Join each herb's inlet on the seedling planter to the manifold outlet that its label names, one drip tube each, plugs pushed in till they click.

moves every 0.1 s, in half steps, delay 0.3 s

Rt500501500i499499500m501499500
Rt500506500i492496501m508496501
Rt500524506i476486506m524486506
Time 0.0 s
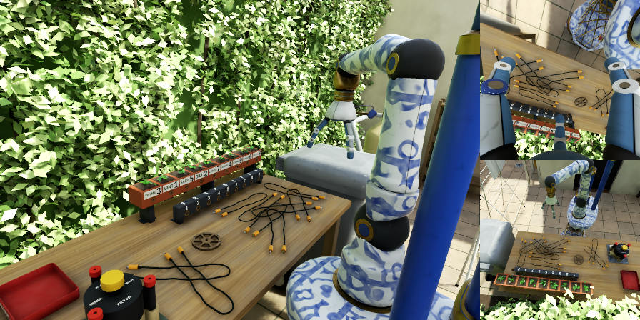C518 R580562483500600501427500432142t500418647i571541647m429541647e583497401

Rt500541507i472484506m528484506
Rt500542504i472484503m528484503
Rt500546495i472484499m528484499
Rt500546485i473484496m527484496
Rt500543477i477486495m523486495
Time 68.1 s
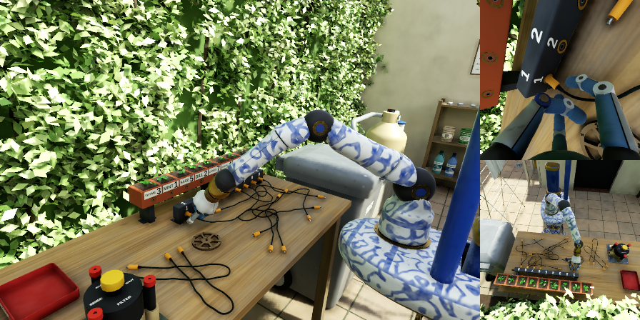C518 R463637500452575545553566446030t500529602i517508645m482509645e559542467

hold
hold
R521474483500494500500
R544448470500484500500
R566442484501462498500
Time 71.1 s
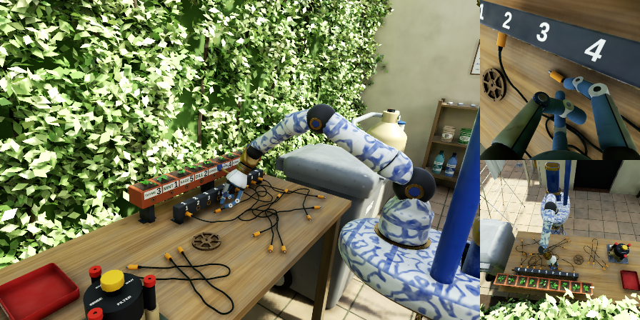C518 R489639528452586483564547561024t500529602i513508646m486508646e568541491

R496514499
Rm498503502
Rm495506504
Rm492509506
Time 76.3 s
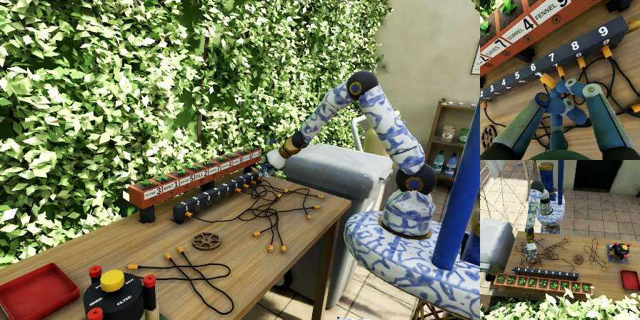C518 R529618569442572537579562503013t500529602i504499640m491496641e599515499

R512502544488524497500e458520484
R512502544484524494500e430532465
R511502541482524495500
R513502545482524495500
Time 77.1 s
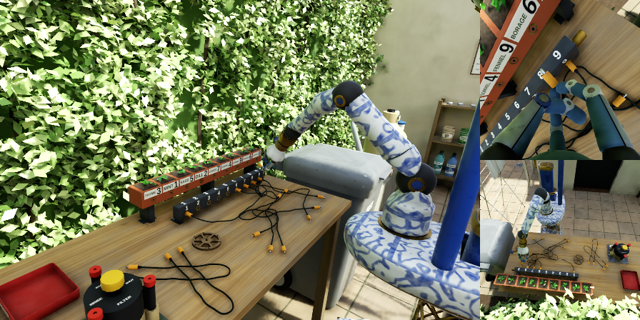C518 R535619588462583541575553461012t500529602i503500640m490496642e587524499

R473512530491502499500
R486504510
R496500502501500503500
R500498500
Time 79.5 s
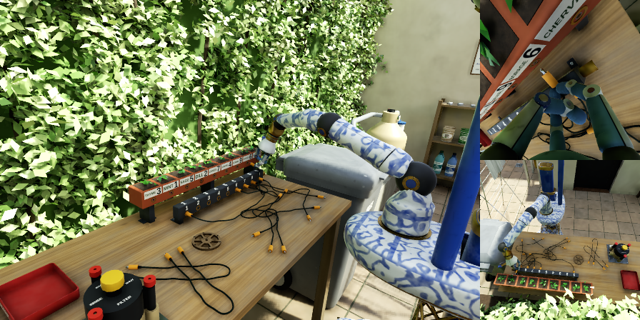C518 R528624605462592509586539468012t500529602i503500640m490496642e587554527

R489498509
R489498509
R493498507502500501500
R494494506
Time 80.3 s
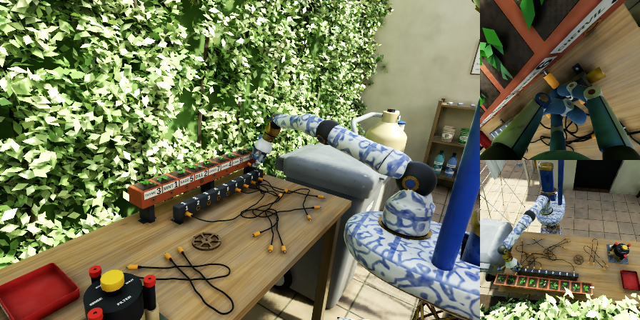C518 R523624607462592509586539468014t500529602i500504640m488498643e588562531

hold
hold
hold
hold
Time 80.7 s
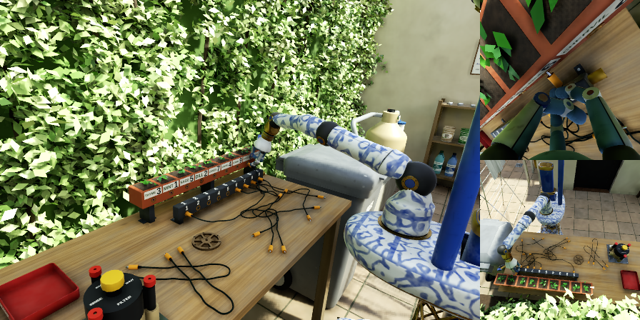C518 R523623607462592509586539468013t500529602i497502637m490496642e588563532

hold
hold
hold
hold
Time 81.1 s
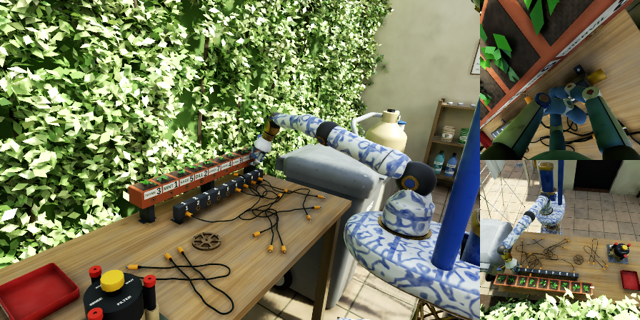C518 R523623607462592509586539468012t500529602i497501637m490495641e588563532

hold
R506506494
R512512489
R514508486
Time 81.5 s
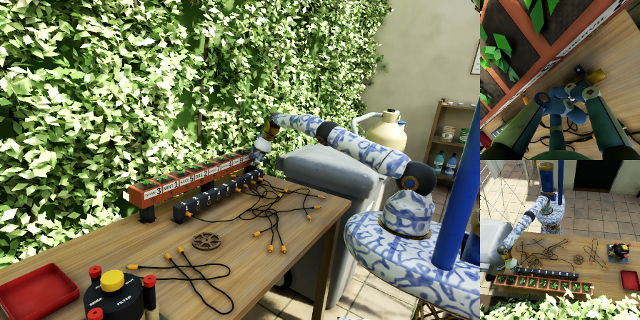C518 R523623607462592509586539468012t500529602i497501637m490495641e588563532

R516502487
R511500491499500497500
hold
hold
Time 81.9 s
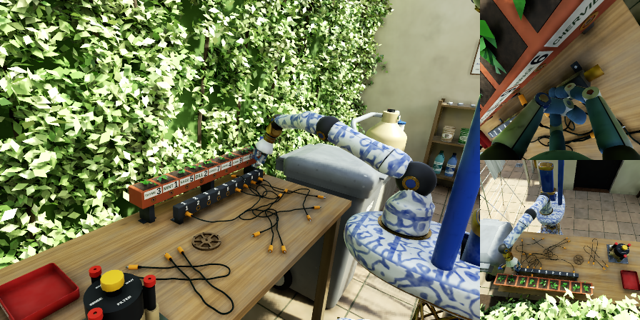C518 R525624605461592509586540468012t500529602i497501637m490494641e587557528

hold
hold
Ri516507509m496513505
hold
Ri515506509
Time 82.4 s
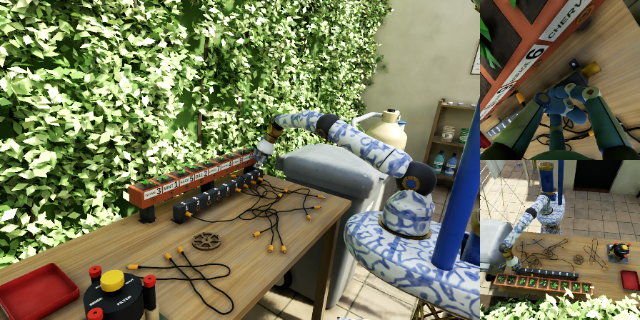C518 R526624605462592509587538468012t500529602i497501637m490494641e586555527

hold
hold
hold
hold
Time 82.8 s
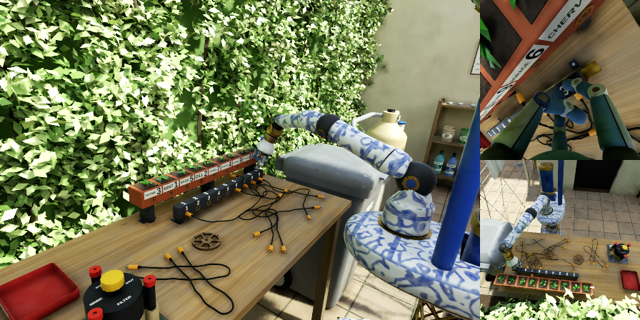C518 R526624605463592509587538468022t500529602i512507646m487507646e586555527

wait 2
R503488495508514513500
R508476488516526523500
R507472486520530523500
R499478494519532522500
R496480499515528520500
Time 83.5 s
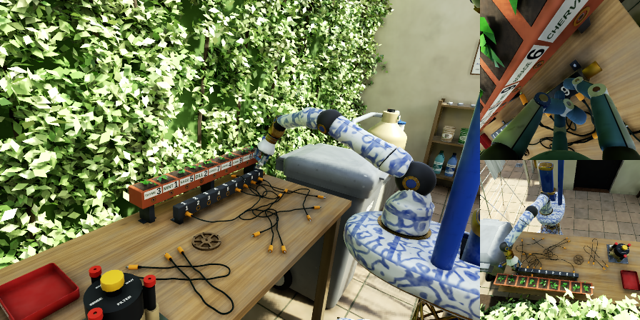C518 R526623604457589515581546464023t500529602i513508646m487507646e586550524

R496480499513522516500
hold
hold
R500500500500500500500
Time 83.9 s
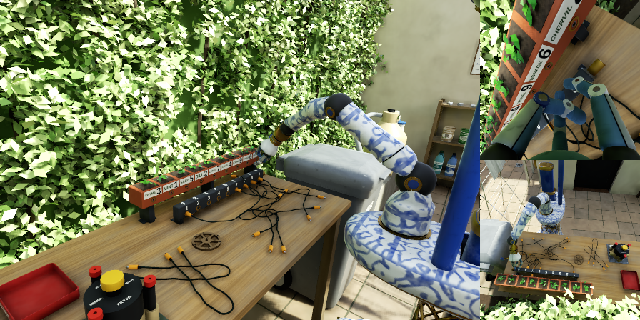C518 R526617604449577537563563455023t500529602i513508646m487507646e588535514

R500498500
hold
hold
hold
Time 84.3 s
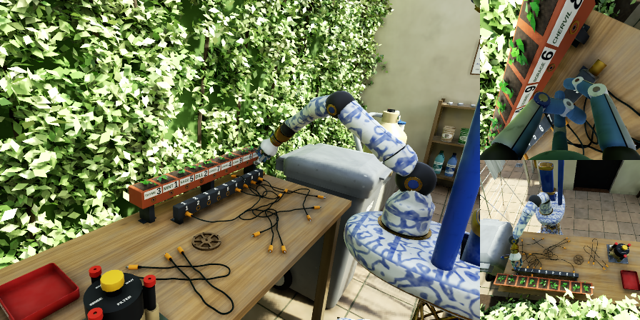C518 R526616604448576540560565454023t500529602i513508646m487507646e589532512

hold
R480500479514508504500
R460500456527514506500
R450504438526514491500
R446506437512512475500
R438496442491500467500
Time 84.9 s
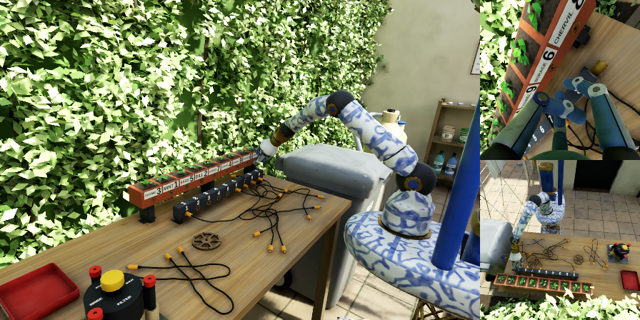C518 R524616603448573544558568455023t500529602i513508646m487507646e589531511

R444486450467492463500
R464492464454490464500
R473500472454490472500
R475504476462492482500
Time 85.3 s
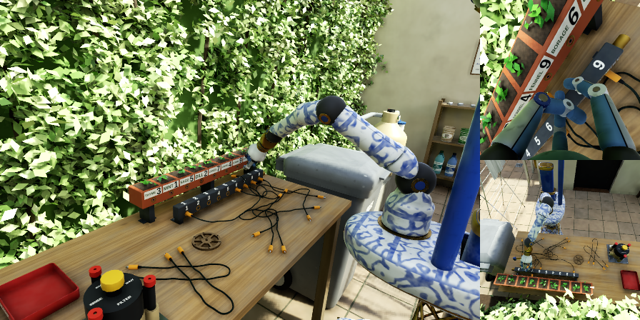C518 R512616589460576552565563458023t500529602i513508646m487507646e573537491

R482508481471494490500
R491506489482498498500
R498502496
hold
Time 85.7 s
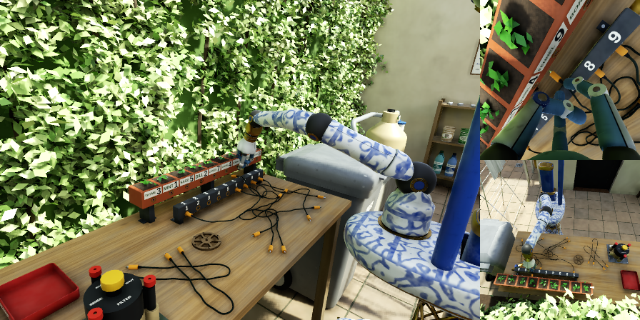C518 R505616581476594523579532448023t500529602i513508646m487507646e570552503

hold
hold
hold
hold
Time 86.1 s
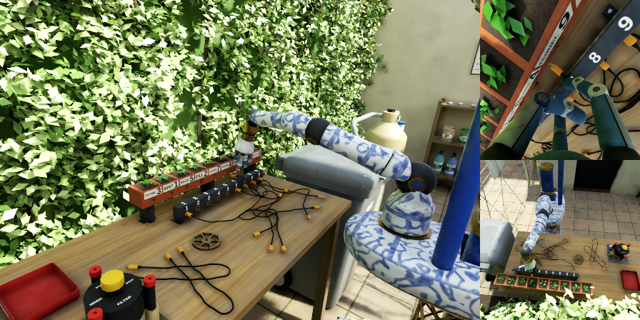C518 R504617579477596515580527446023t500529602i513508646m487507646e571556508

Ri507504500m494504500
hold
hold
hold
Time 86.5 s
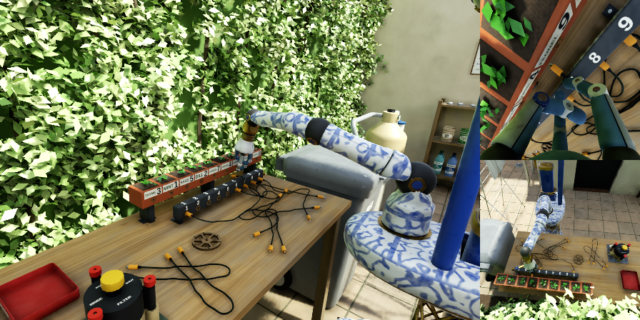C518 R504618579477596515580527446024t500529602i513508647m487507646e571556508

hold
hold
hold
hold
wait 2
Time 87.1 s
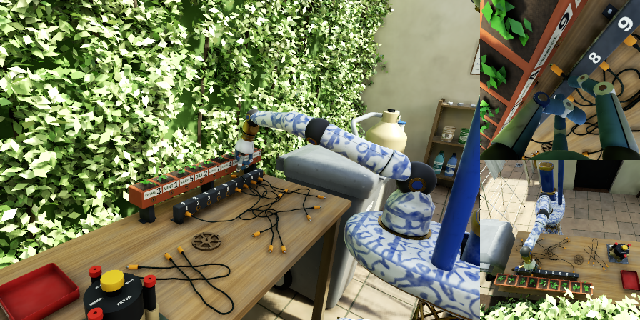C518 R504618579477596515580527446033t500529602i520512647m481511646e571556508

R496510507506500509500
R489520512512504518500
R487524513518506524500
R487526513519506525500
R489526512515504517500
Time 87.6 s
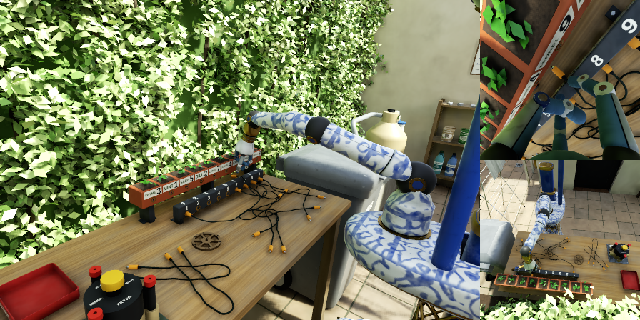C518 R503619580473595518578533447033t500529602i520512647m481511646e571555507

R489528512509502508500
R489524509504502505500
R491518506
R496510502
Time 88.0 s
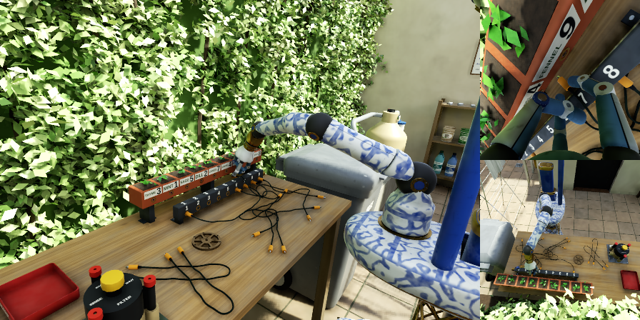C518 R500625584460587529570549449033t500529602i520512647m481511646e570550500

hold
hold
hold
Ri485491497m503498500
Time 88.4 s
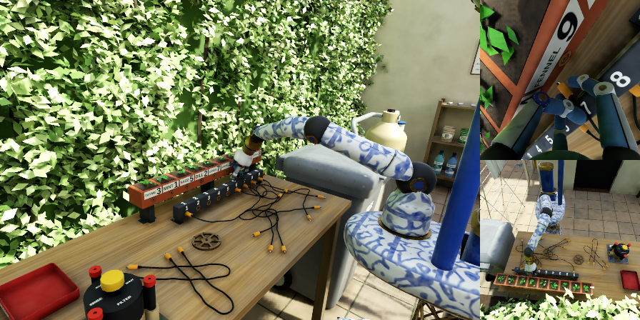C518 R498628585459586531569551449033t500529602i520512647m481511646e569553501

Rm515491497
Ri484491496m515492498
Ri489494497m516491496
Ri482493493m518492493
Ri480494491m520493491
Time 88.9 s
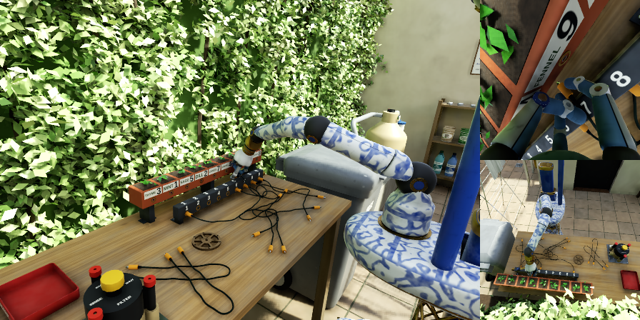C518 R498628585459586530569551449024t500529602i511506645m484509646e569553501

Ri480496491m519495492
Ri481499491
Ri483500492m521496491
Ri483501493
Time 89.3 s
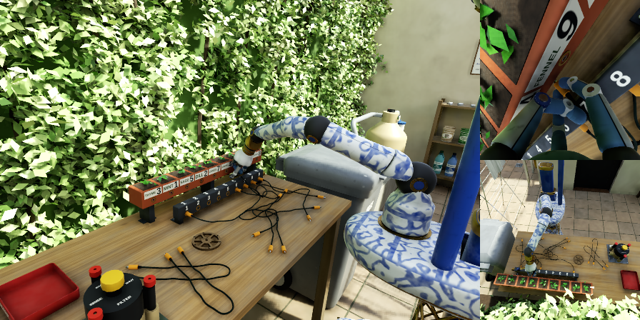C518 R498628585459586530569551449019t500529602i510500647m486503648e569553501

hold
hold
R505494496
R513488492
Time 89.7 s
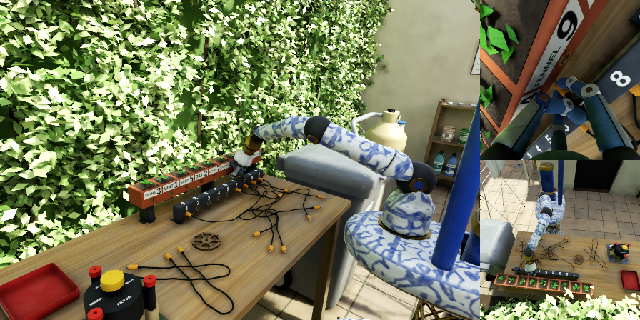C518 R498628585459586530569551449019t500529602i509499646m486504649e569553501

R516478487e501476477
R519472482e503468473
R523466462500494500500
R525466442500486500500
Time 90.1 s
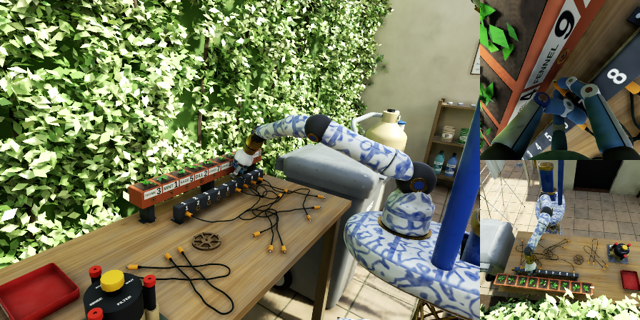C518 R499627584459586531569551449019t500529602i509499647m486504649e570550500

R523480419502466501500
R521498404502444504500
R517508403501432506500
R509512407498424506500
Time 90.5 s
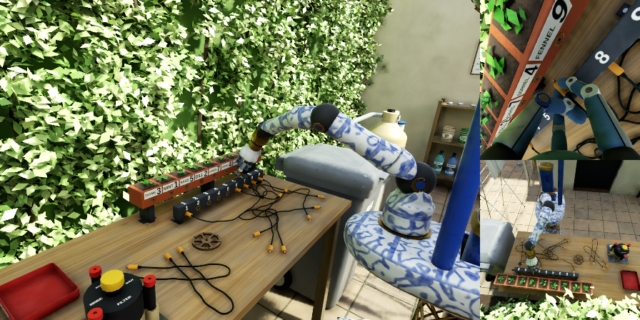C518 R504620576457585529571552452019t500529602i509499647m486504649e572539493

R500518411498420506500e520494531
R492524415497420508500
R481532420496422507500
R472538423496426507500
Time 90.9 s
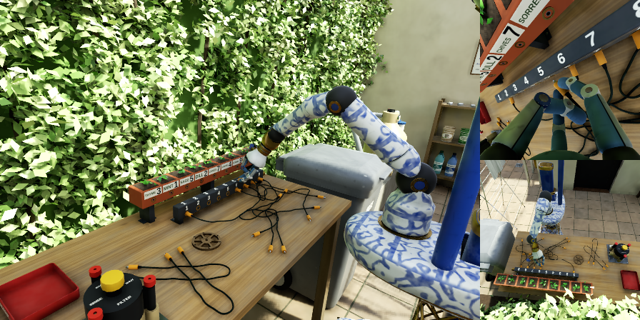C518 R508621555445583506583555492019t500529602i509499647m486504649e583526494

R467546430496436507500
R470552441495448504500
R481556461496468502500
R490552479499488502500
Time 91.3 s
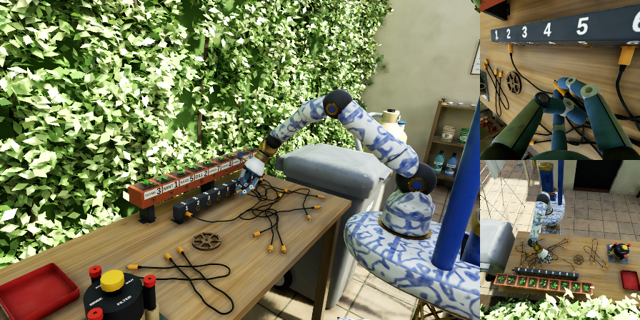C518 R504628535447581473572559537019t500529602i509499647m486504649e581532500

R497538493499498502500
R500524500
R500514500
R500508500
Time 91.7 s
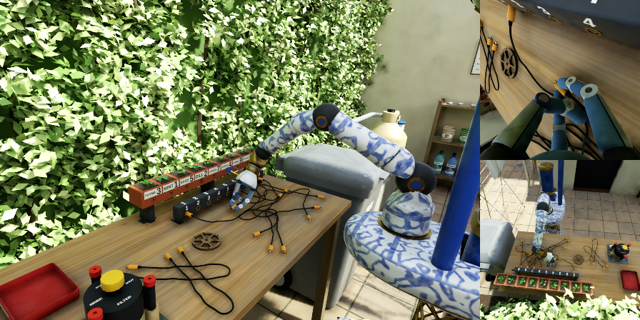C518 R500640525455579459559561553019t500529602i509499647m487505650e575543504

hold
hold
hold
hold
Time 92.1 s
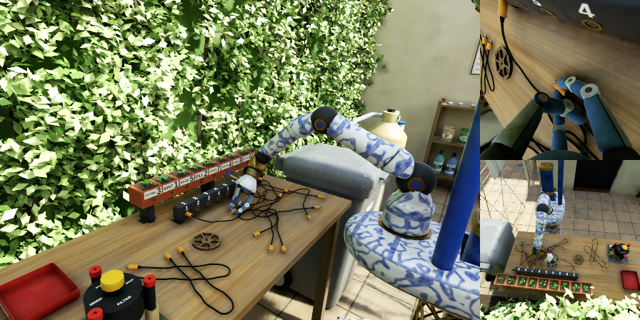C518 R500643525454579459558562553019t500529602i509498647m487504649e575545505

hold
R499500497
R498496499m520496491
hold
R500498500
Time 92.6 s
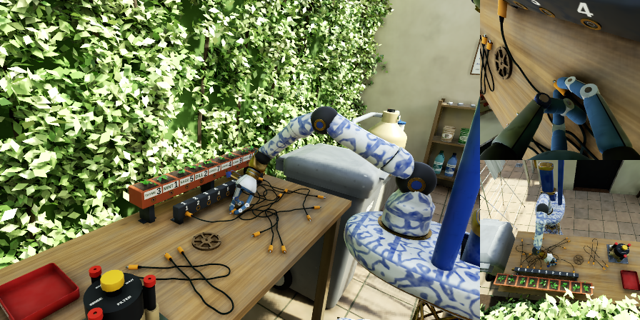C518 R500643525455579458558562553019t500529602i509498646m487504649e575545505

hold
hold
Ri511507499m492505500
Rm487507500
